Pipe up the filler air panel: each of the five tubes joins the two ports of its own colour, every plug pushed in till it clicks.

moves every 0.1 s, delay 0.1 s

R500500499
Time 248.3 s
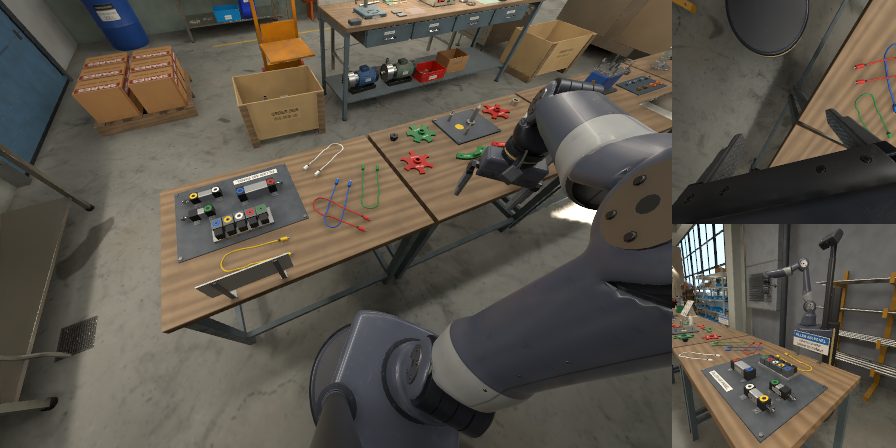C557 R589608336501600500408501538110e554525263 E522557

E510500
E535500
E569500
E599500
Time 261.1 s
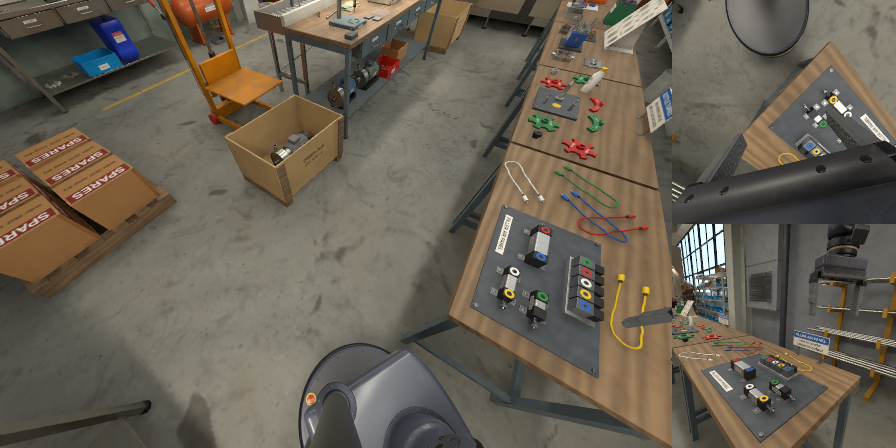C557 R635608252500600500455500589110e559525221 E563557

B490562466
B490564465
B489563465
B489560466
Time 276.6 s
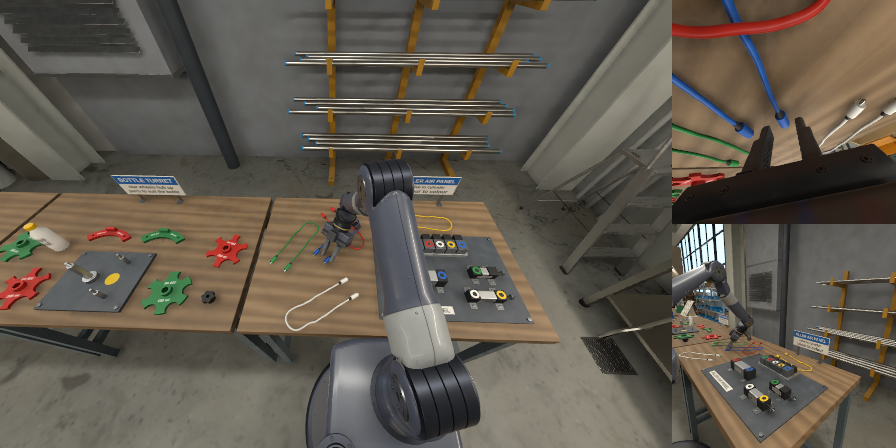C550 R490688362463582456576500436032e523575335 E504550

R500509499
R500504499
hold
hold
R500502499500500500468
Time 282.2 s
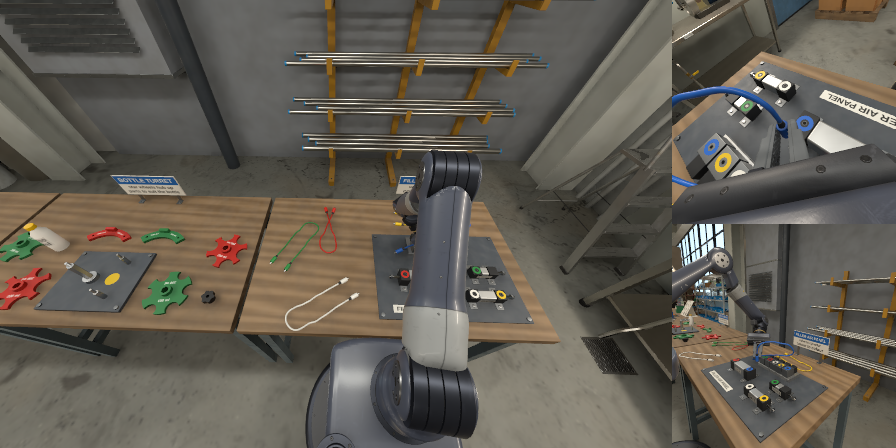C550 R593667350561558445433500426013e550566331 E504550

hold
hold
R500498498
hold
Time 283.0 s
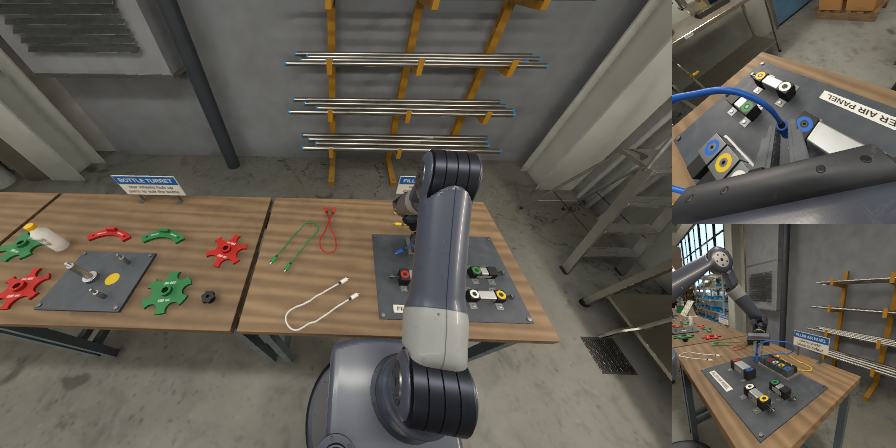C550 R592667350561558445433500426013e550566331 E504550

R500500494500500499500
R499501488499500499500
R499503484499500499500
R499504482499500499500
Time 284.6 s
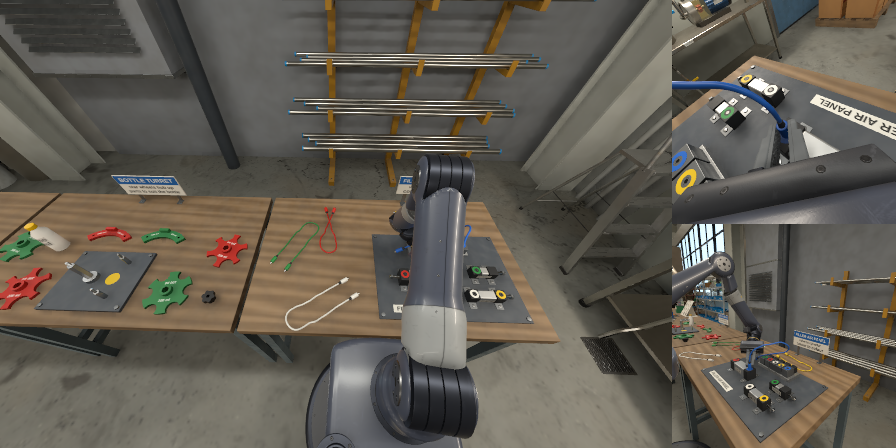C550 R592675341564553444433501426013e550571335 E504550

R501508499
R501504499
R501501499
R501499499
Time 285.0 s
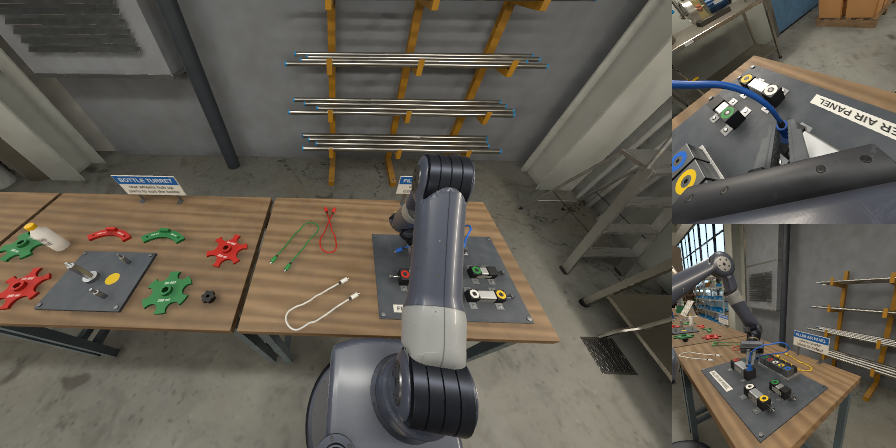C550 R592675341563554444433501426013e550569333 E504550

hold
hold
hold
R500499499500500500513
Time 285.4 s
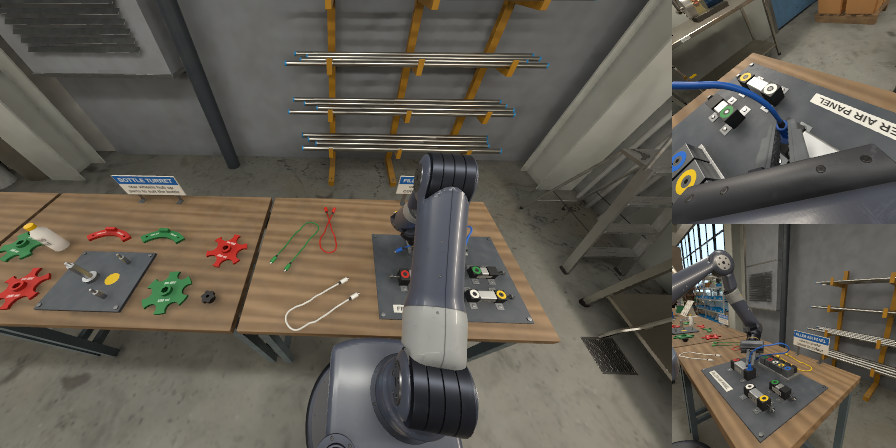C550 R592675340562556445433501426013e550568333 E504550

hold
hold
hold
R498497502
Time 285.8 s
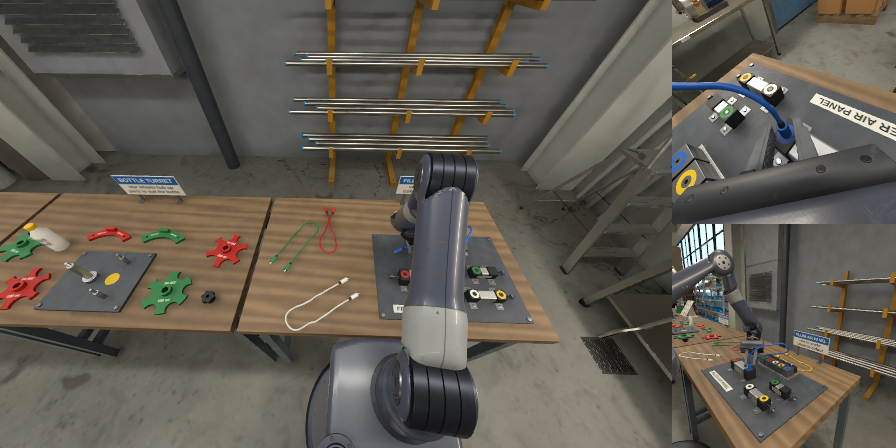C550 R592675340562556445433500426026e550568333 E504550

R494492506
R487485511501499504500
R481479516503498510500
R478477520506495518500
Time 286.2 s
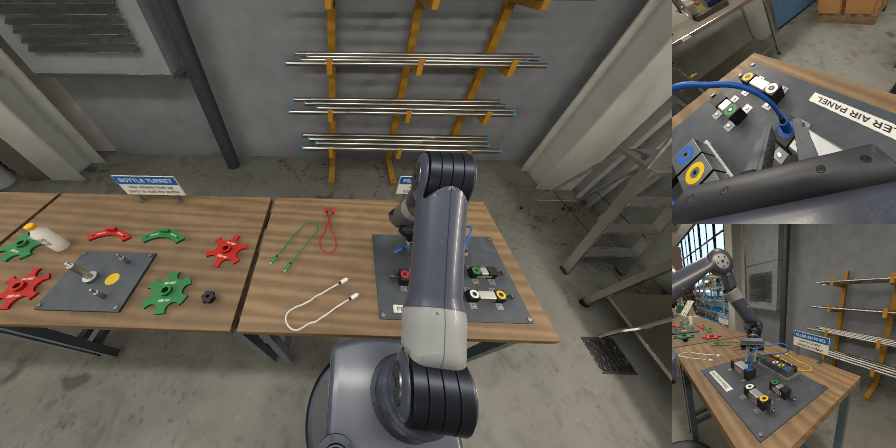C550 R588670344560559446434498425026e547563330 E504550

R477479521510492525500
R477483521512489528500
R477486521512486528500
R475489523512483527500
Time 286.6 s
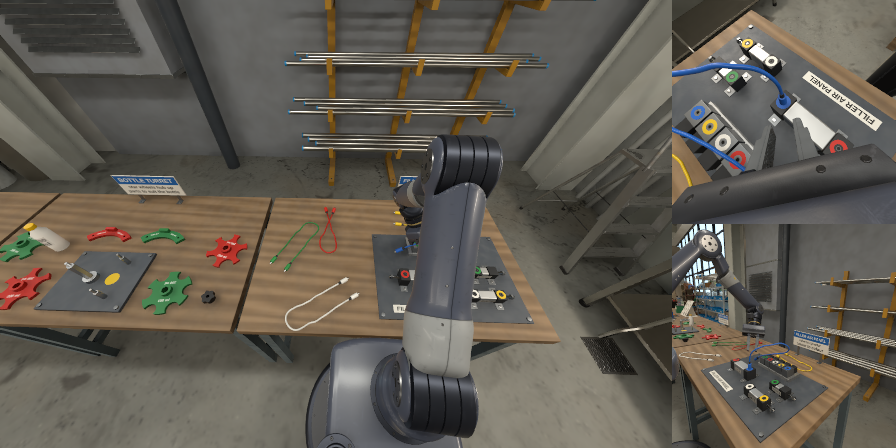C550 R577662354539584464448488415026e547549317 E504550

R474493523511481525500
R473499523511480525500
R473506523511478524500
R475512521510478521500
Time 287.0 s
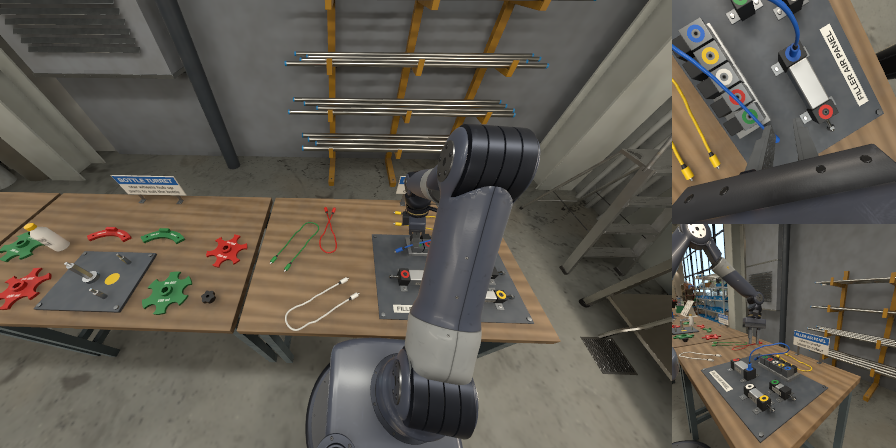C550 R566660364511598486480489403026e549545312 E504550

R479519517509480518500
R486521511507485514500
R493520505504492508500
R497514501502496503500
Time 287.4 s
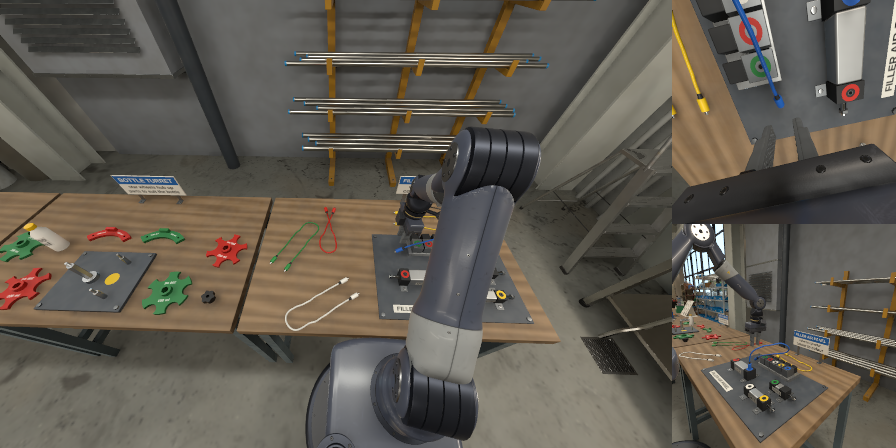C550 R558668371489599498508499400026e552549316 E504550

hold
hold
hold
R502508498500502499506
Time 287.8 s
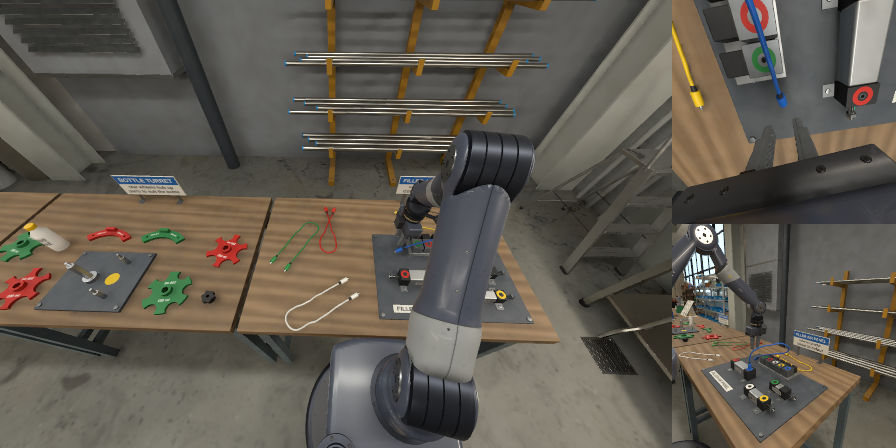C550 R557670371488599499510500401026e552550317 E504550

R503517498500503497500
R505522498500503496500
R506524498501503496500
R506522498501502497500
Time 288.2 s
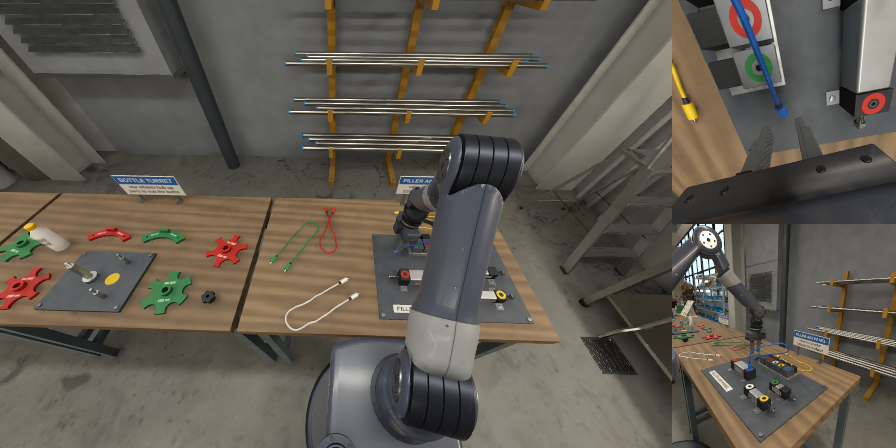C550 R559679371493600500506500400032e553554321 E504550

R505518499
R504512500
R503507499
R501503499
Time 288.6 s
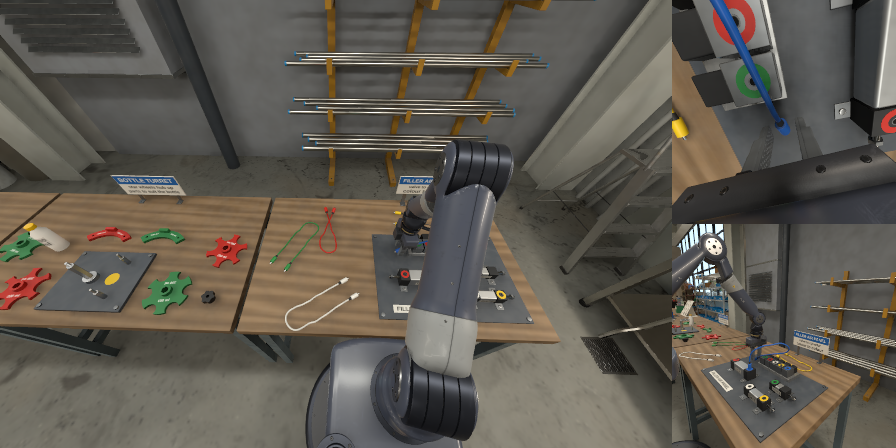C550 R561686371494600500505500400032e554558324 E504550

hold
hold
hold
R501499499500500500468
hold
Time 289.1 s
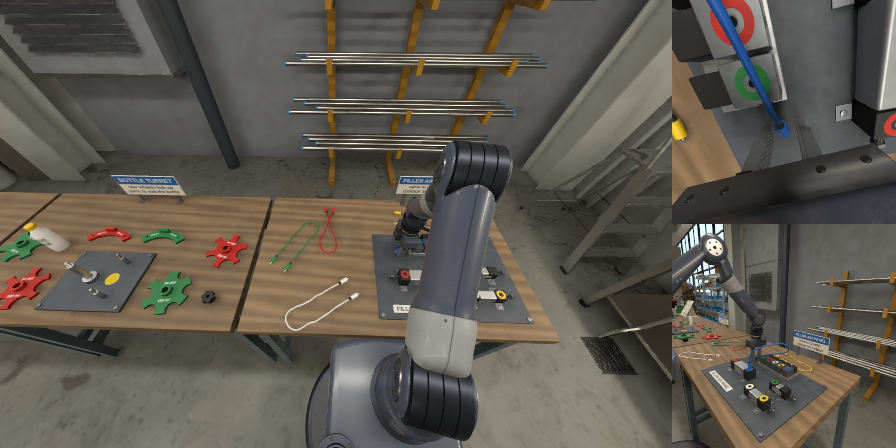C550 R561686371494600500505500400031e554558324 E504550

hold
hold
hold
hold
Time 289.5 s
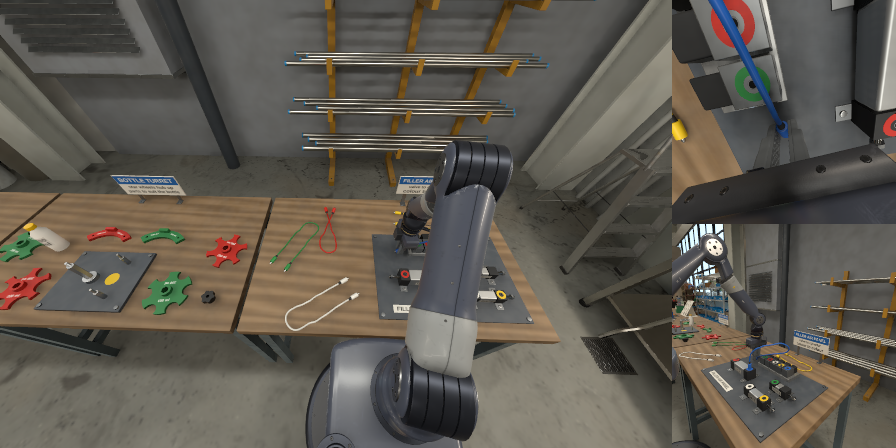C550 R561686371494600500505500400013e554558324 E504550

R500495499
R500487500
R505475501498502498500
R514464502495506494500
R526460504492512488500
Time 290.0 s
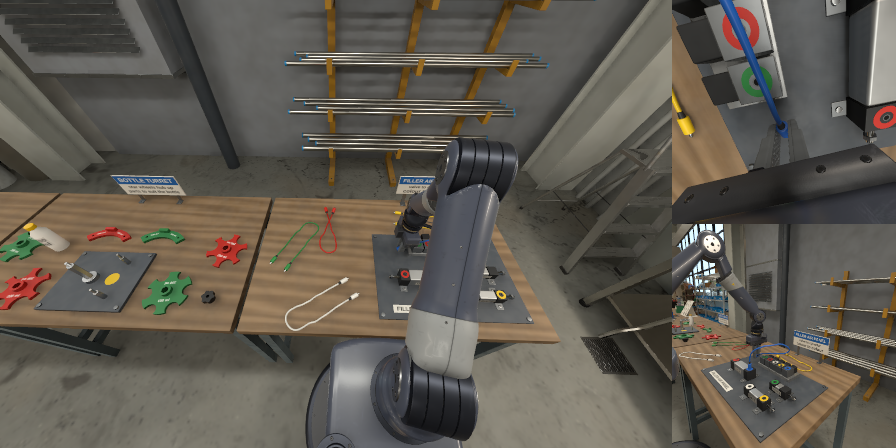C550 R563678371497600498503498400013e553553320 E504550

R538462506489516482500
R547466507487518478500
R552472507485520477500
R555480507486521476500
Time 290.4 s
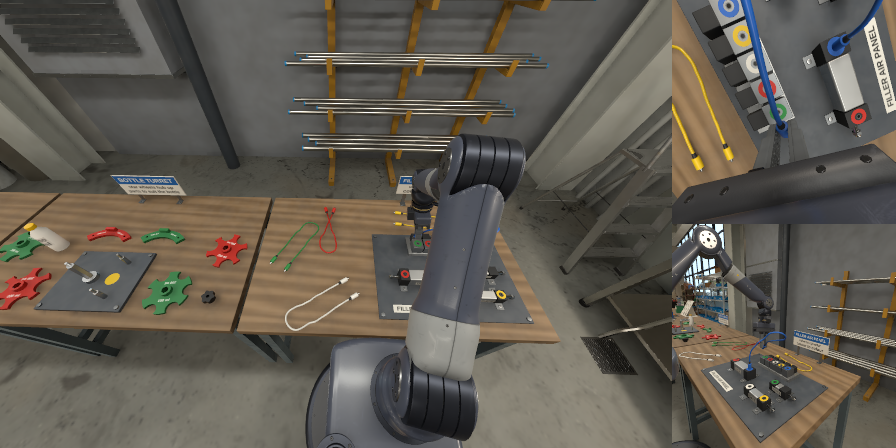C550 R580662374521596479476484404013e554556323 E504550

R557488507487522475500
R556496507489521476500
R558502508491522475500
R553509507494520477500
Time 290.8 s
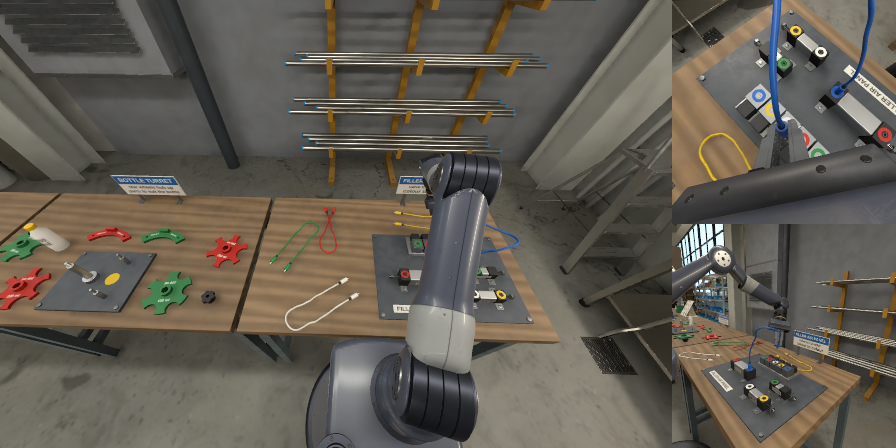C550 R604657378540578453440484422013e562577335 E504550

R546516506497517480500
R533518505499511486500
R519519502500506492500
R507513500
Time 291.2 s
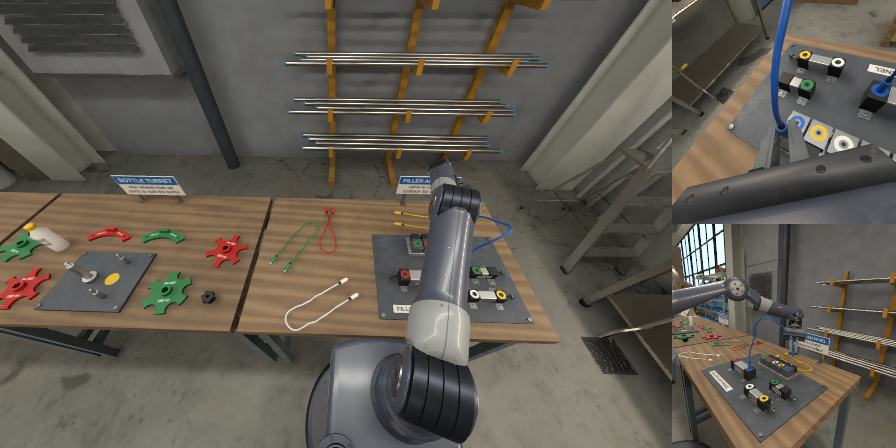C550 R621664381546565440421499438013e569600340 E504550

hold
R500501499
hold
hold
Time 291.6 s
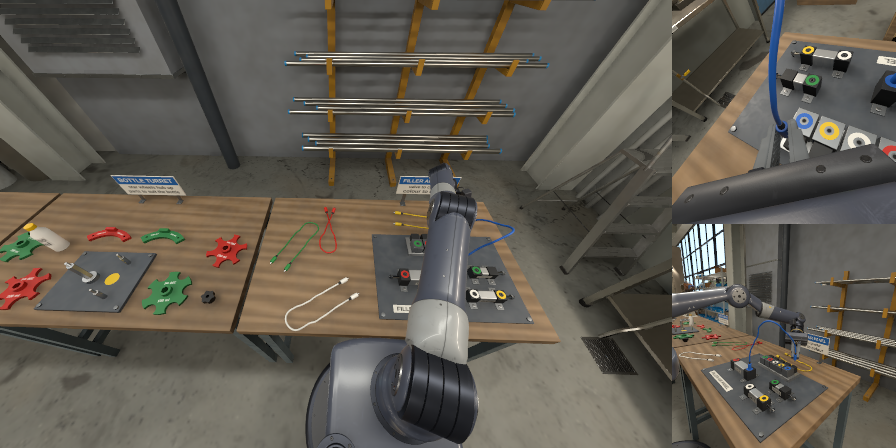C550 R622666381547565440421500439013e569601341 E504550

hold
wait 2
R499500494
R498501489499500500500
R497503484
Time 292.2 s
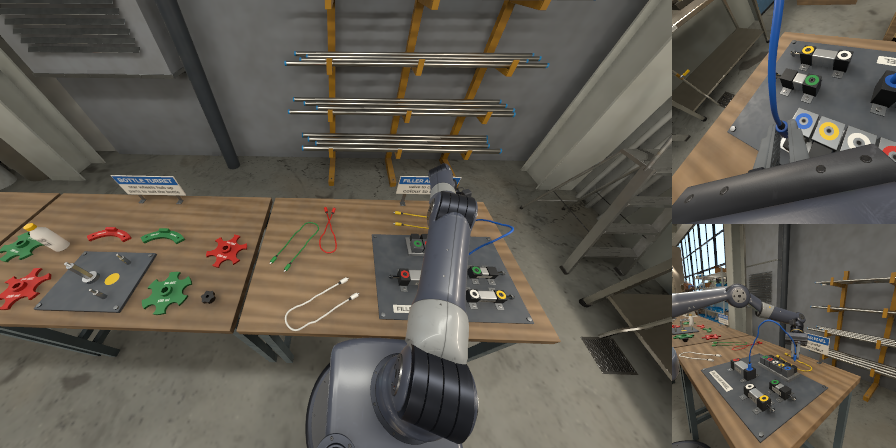C550 R622667379547564440421500438013e569598340 E504550

R496505481
R496506483500500499500
R497507487
R498506493
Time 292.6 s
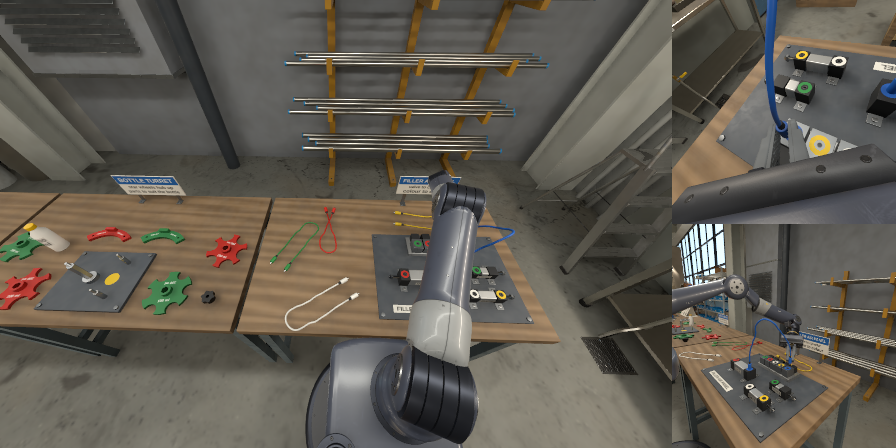C550 R621669373548564439421500438013e568591338 E504550

R499506497
R500507499
R500509499
R500510499
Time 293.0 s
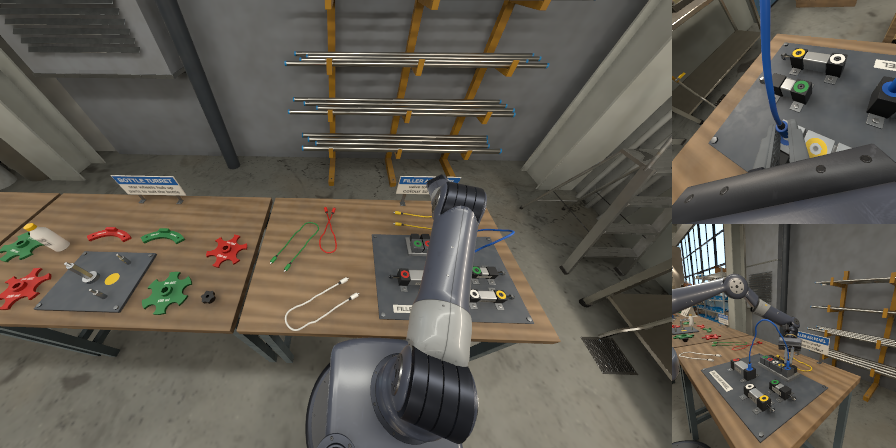C550 R621672372548563439421500438013e569593339 E504550

R500514499
R500517499
R500520499
hold
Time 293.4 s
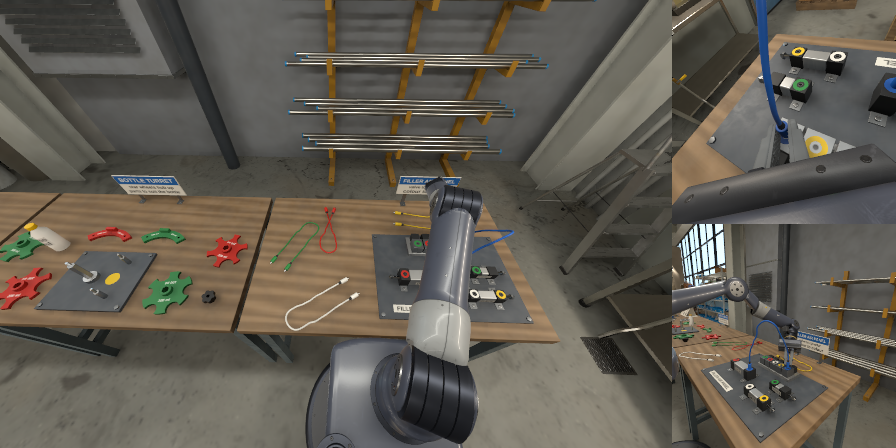C550 R621675372549562438421501439013e569596340 E504550

hold
R500511499
R500505499
R501502499
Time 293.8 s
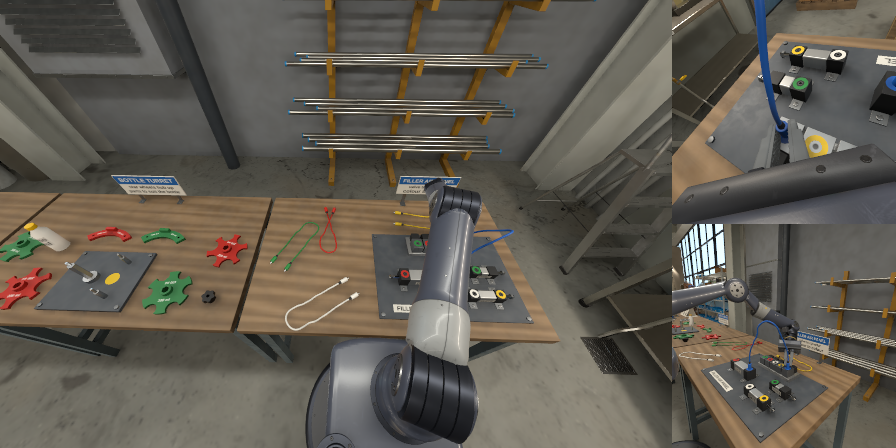C550 R621674372549562438421501439013e569595340 E504550

R500500499
R500499499
hold
hold
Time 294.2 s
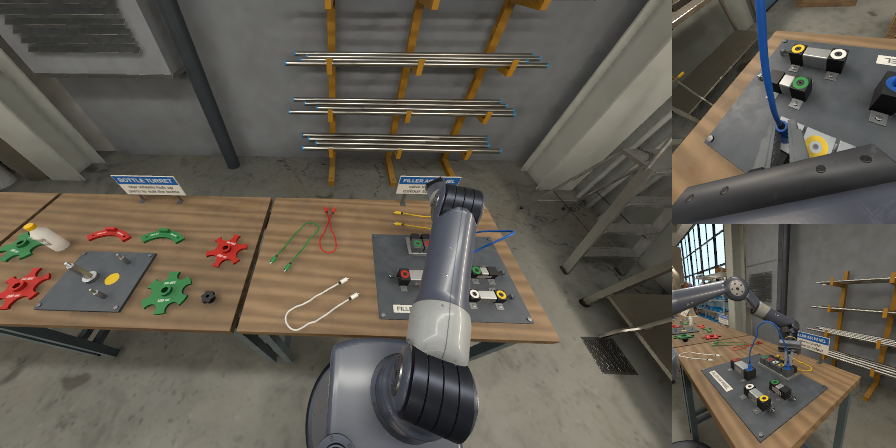C550 R620674372548563439421500438013e569594339 E504550

R500499500500500500513
hold
hold
hold
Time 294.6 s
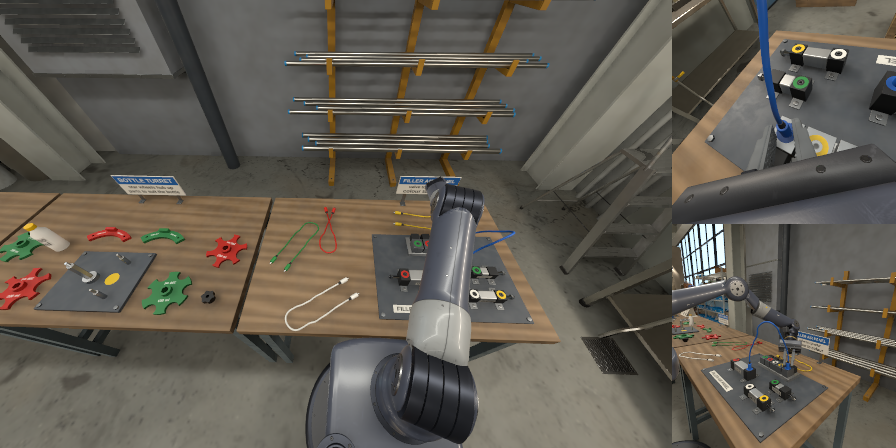C550 R620674372548563439421500438026e569594339 E504550

R498496501
R494489506
R489479514502499504500
R484469521505498510500
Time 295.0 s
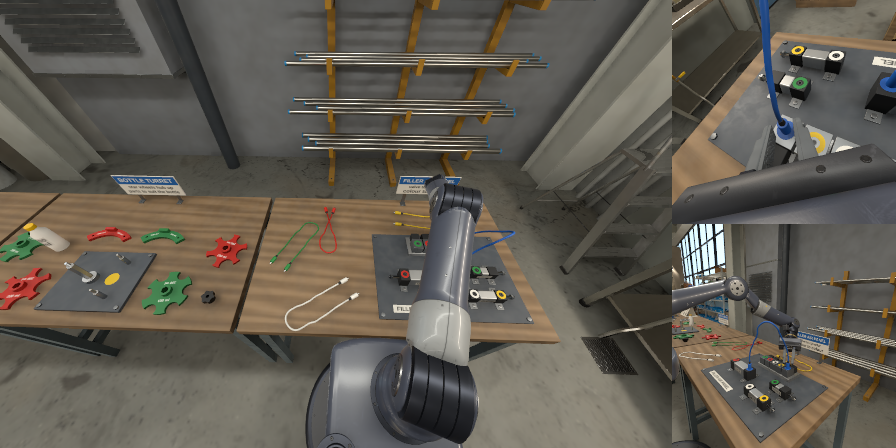C550 R618670375547565440422499438026e567592339 E504550

R478461527509495517500
R473458531513491524500
R466463533516489528500
R458476535518487530500
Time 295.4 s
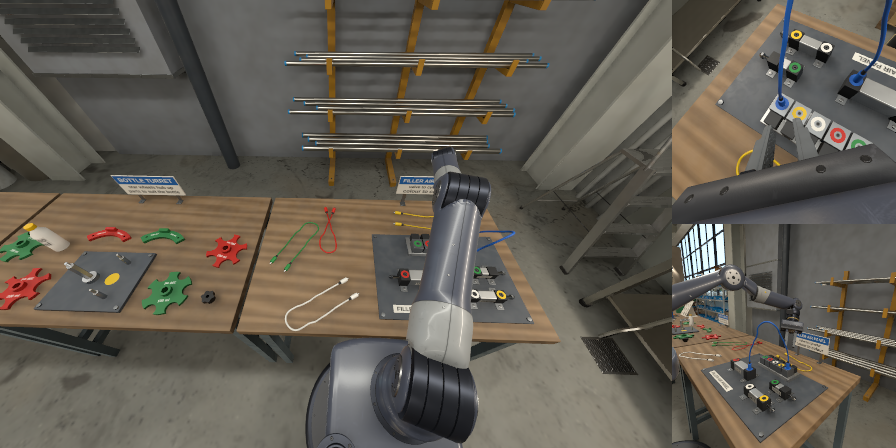C550 R606653388527587458432486428026e565580335 E504550

R451490535519486530500
R448500533520486530500
R447512529521486530500
R449524523521487530500
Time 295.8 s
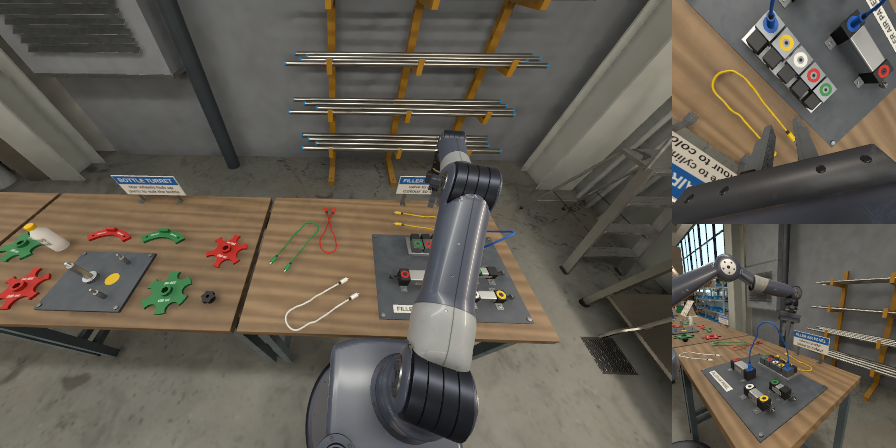C550 R584653403491599488458485411026e564574332 E504550

R456533516521488529500
R468540508519491525500
R481537502515495519500
R491528499508498511500
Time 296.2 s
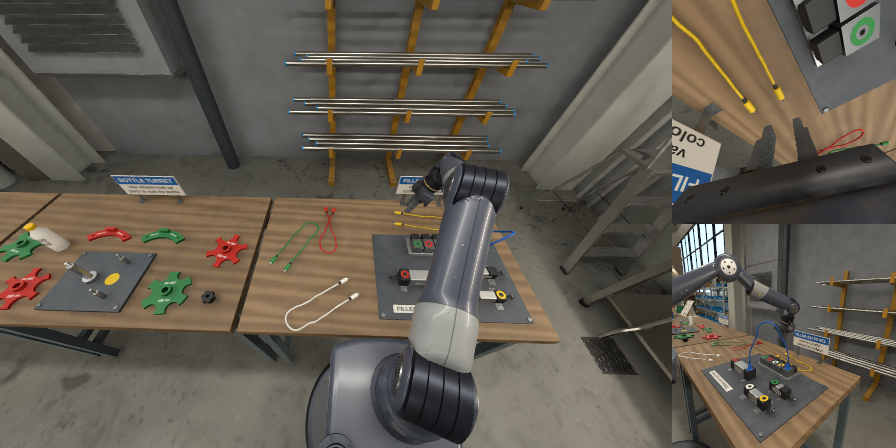C550 R569668408456589510475498403026e568576332 E504550

R497518498503499504500
R499508498501500501500
hold
hold
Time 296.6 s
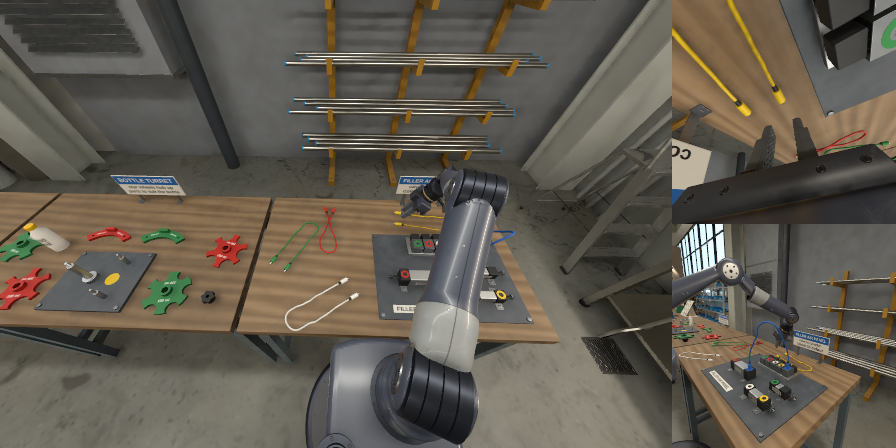C550 R568673408452587512476500403026e570579333 E504550

hold
R500506499501498502506
R499513499501496504500
R499519499501495505500
R498522500502495506500
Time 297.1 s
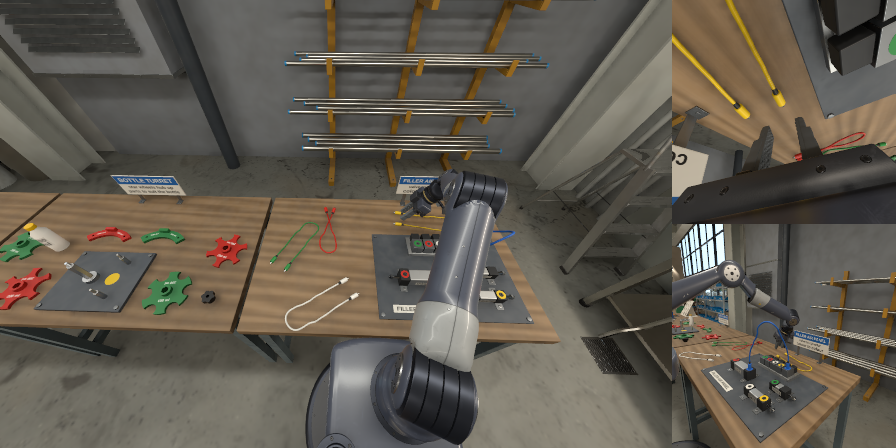C550 R568676408449585511479500402032e572584335 E504550

R498523499501496505500
R499521499
R500517499
R500514499501500500500
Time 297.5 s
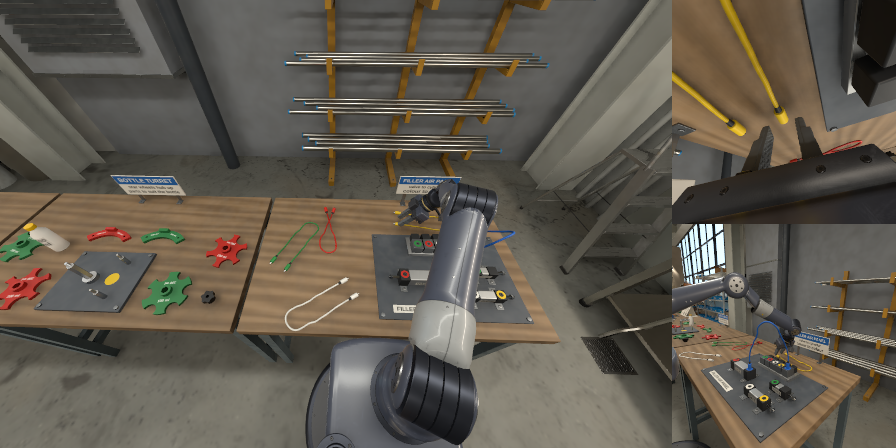C550 R567686408443582509484500401032e573593337 E504550

R500510499
R500506499
R500502500
hold
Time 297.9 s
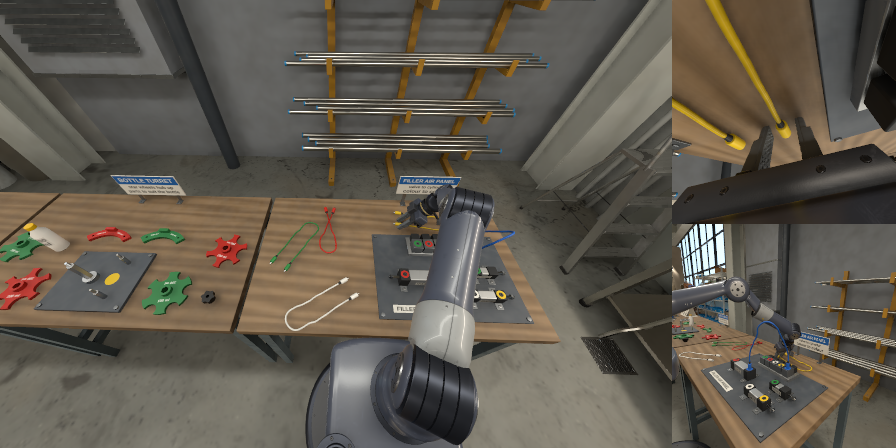C550 R567690408443582509484500401032e574595338 E504550

hold
R500502500500500500467
hold
R500502499
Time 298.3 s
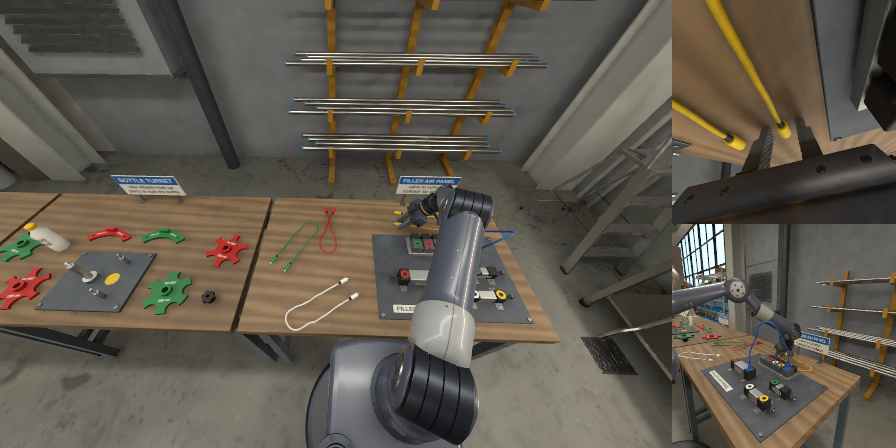C550 R568690408443582509484500401027e574596338 E504550

hold
hold
hold
R499498500
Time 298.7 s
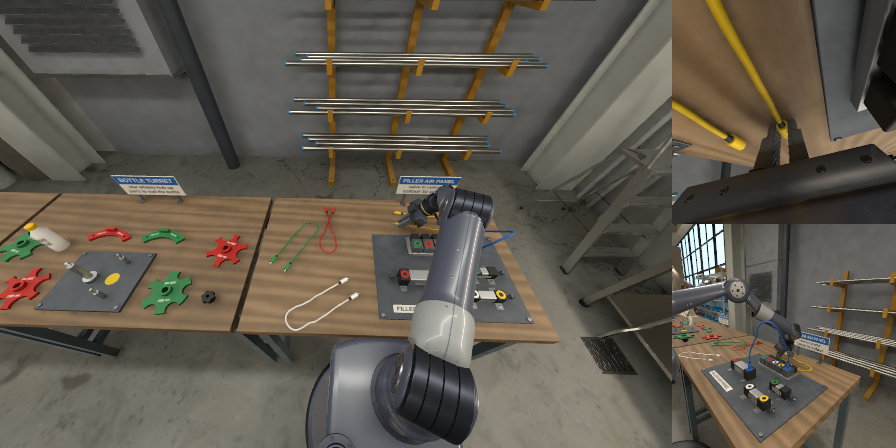C550 R568690408443582509484500401012e574596338 E504550

R500490500
R502477498499500496500
R506466495495500489500
R510463491492500481500
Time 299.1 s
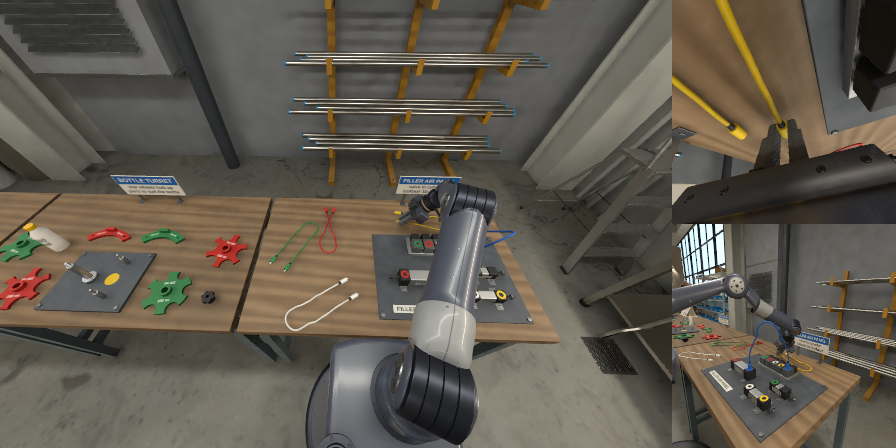C550 R569681407449586507484498401012e572588336 E504550

R515465488490501474500
R520467486489502470500
R524470484490503469500
R527473482492503468500
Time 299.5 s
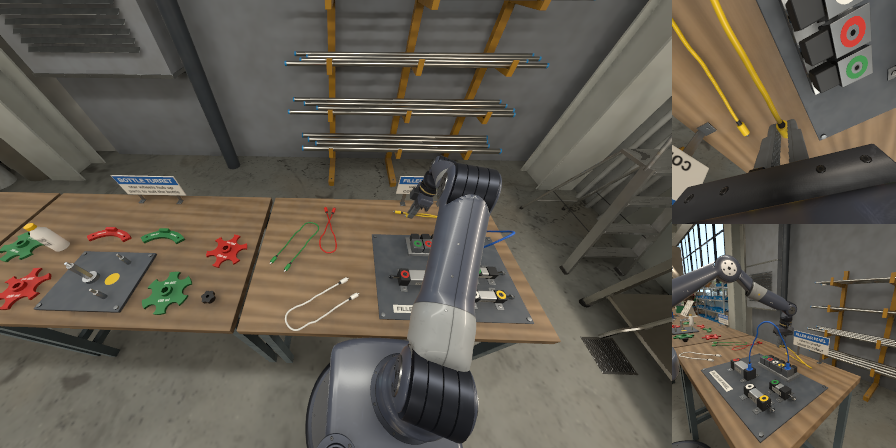C550 R577667401489599494478491403012e562572332 E504550

R528476480493502468500
R530479478493502467500
R531484476493502467500
R533490474494500466500
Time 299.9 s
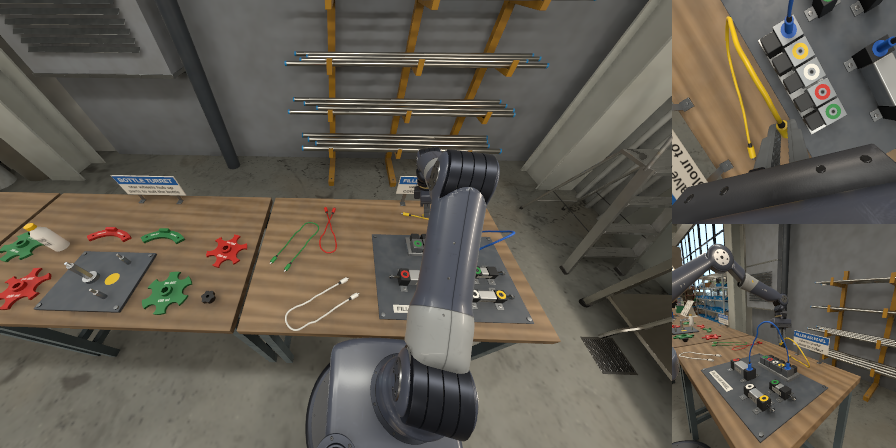C550 R590658393535592484471494404012e555564329 E504550

R534497472494497466500
R531506475495495469500
R526515480495494473500
R518519486496494479500
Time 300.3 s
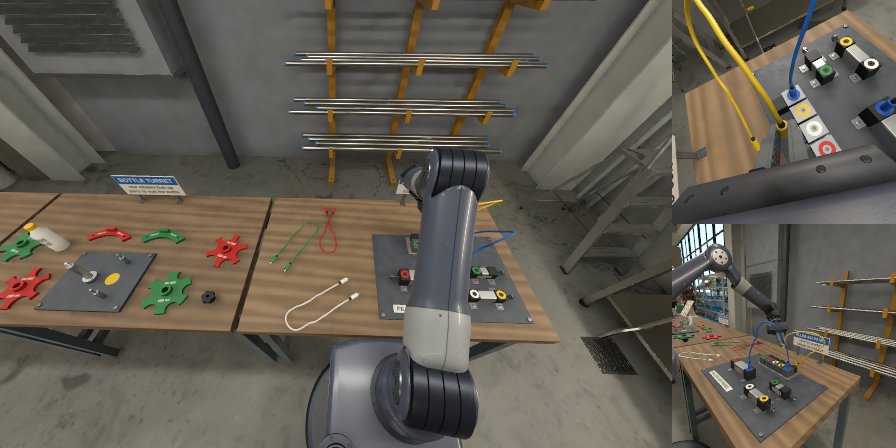C550 R603660383573566481476499403012e551566331 E504550

R508518493498496489500
R503513496500498496500
hold
hold
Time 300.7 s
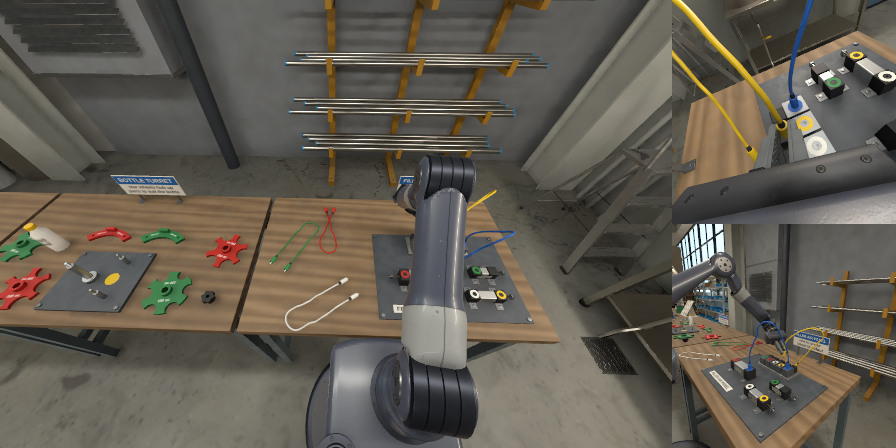C550 R605666381580557484480501402012e551570334 E504550

R500500499
hold
hold
hold
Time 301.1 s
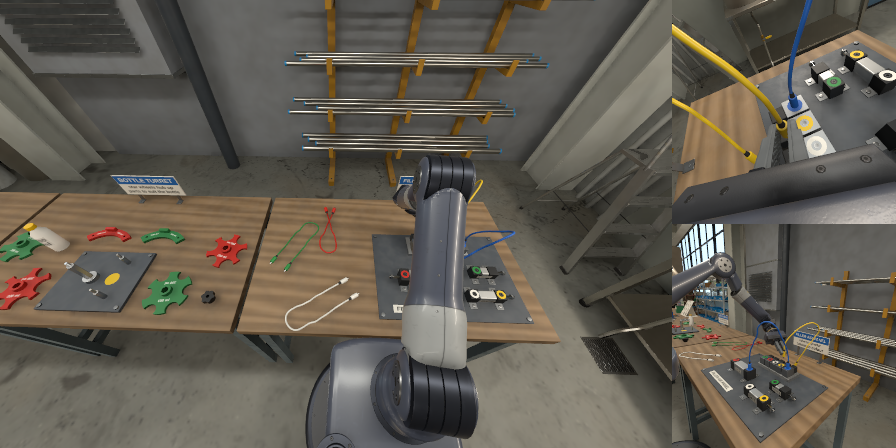C550 R605666381580557484480500402012e551571334 E504550

hold
hold
hold
hold
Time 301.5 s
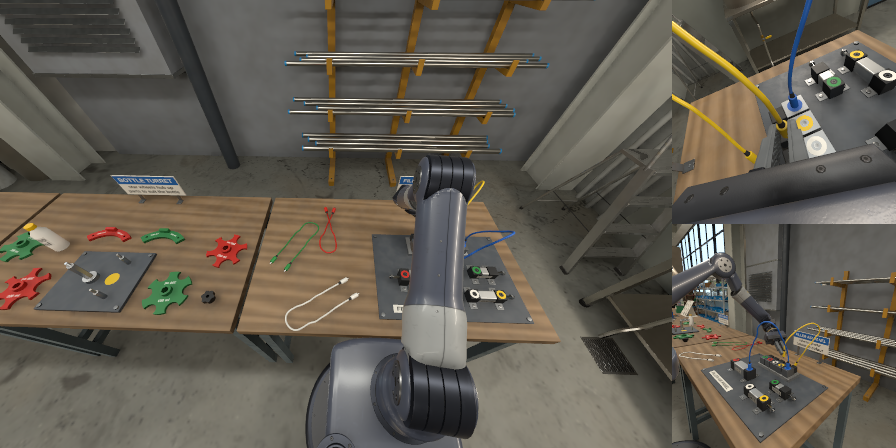C550 R605666381580558484480500402012e551571334 E504550

hold
hold
hold
hold
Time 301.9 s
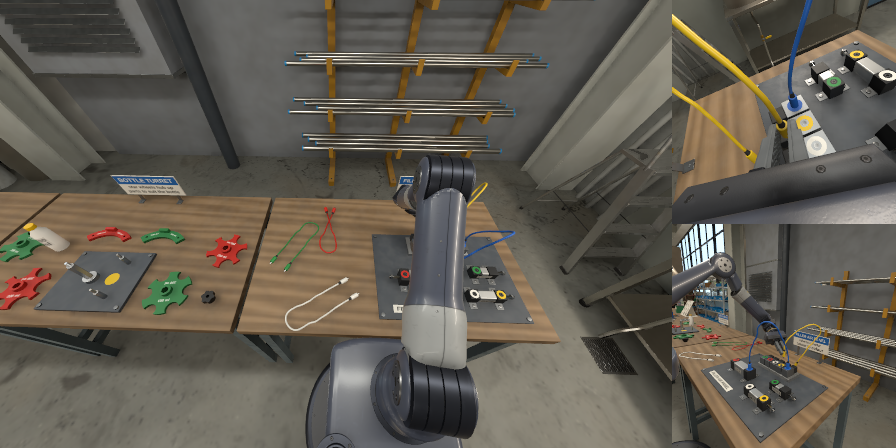C550 R605666381580558484480500402012e551571334 E504550

R503500494500500499500
R506501489
R508503485
R509504484499500499500
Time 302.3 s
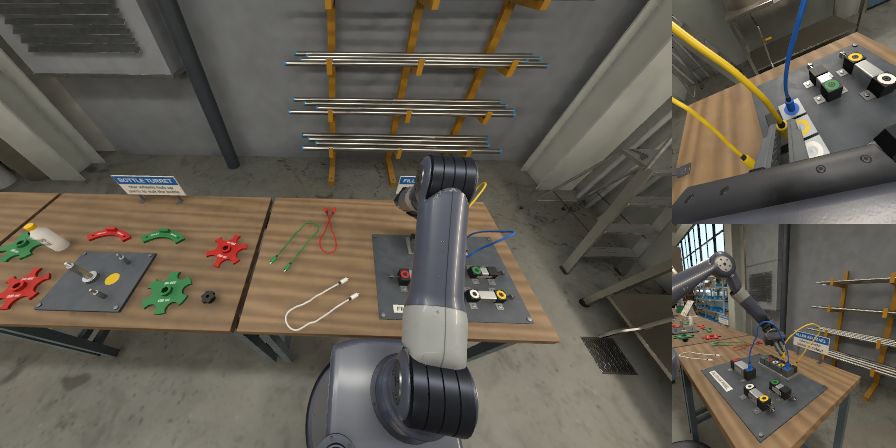C550 R608667377581557484480501402012e552569333 E504550

R508506485
R505507489
R503506494
R502506497
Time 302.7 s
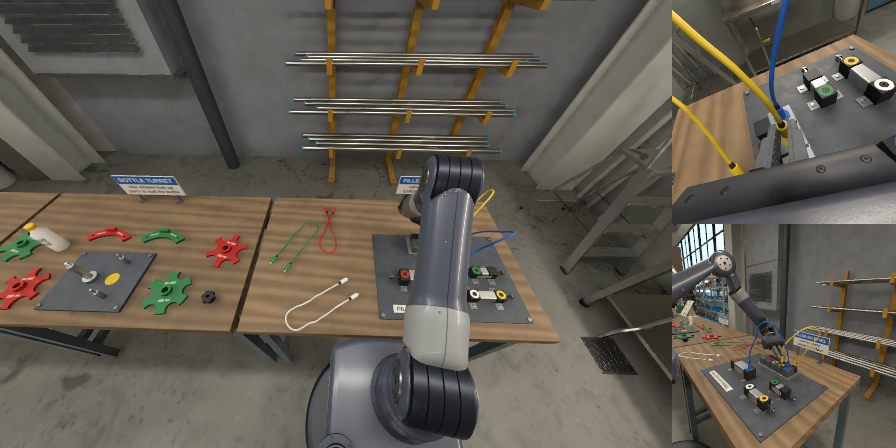C550 R610670373581556483480500402012e554570333 E504550

R501507498
R500509499
R500511499
R500517499
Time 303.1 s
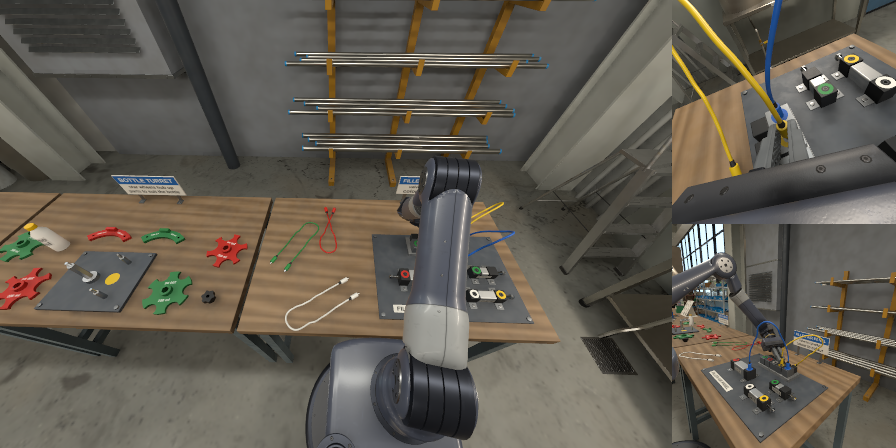C550 R611671373582554483480500402012e554572334 E504550

R500522499
R500525499
R501525498
R503522498
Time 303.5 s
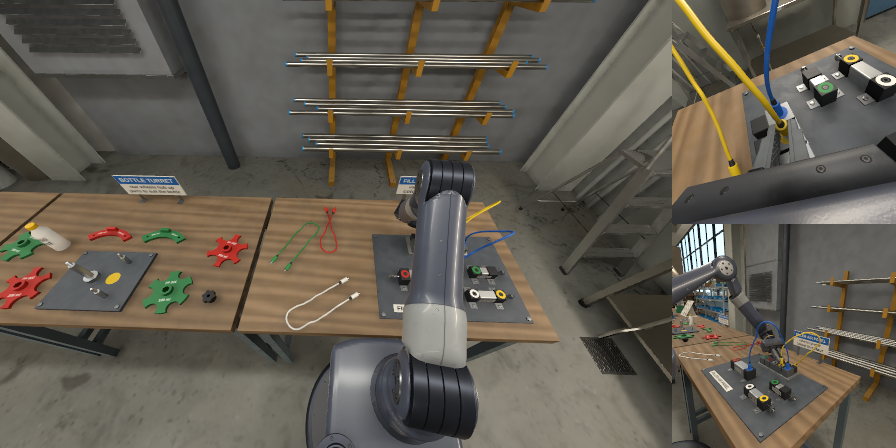C550 R610675373583553483480500402011e554575337 E504550

R505507498
R505502499
R505499498
R505497498
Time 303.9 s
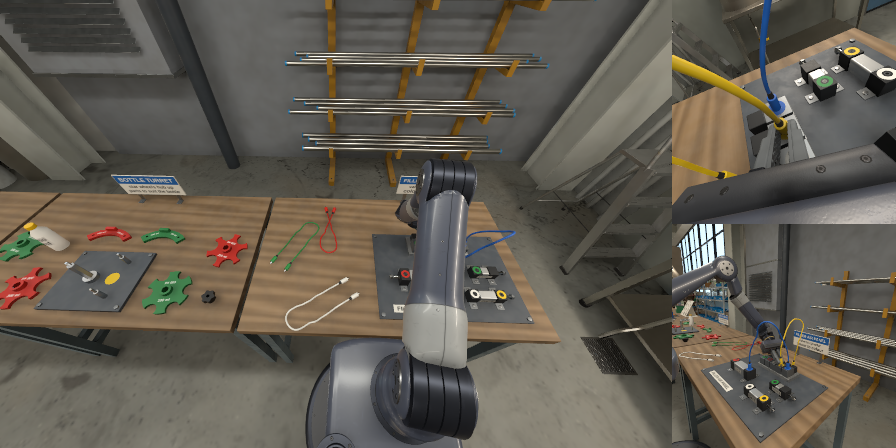C550 R609675373581556483480500402012e554573335 E504550

R505496498
hold
hold
hold
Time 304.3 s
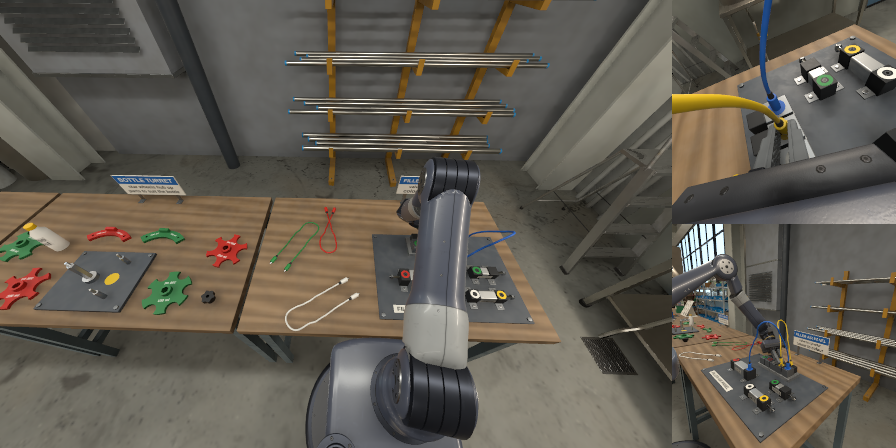C550 R609675373580558483480500402013e554572334 E504550

hold
hold
hold
hold
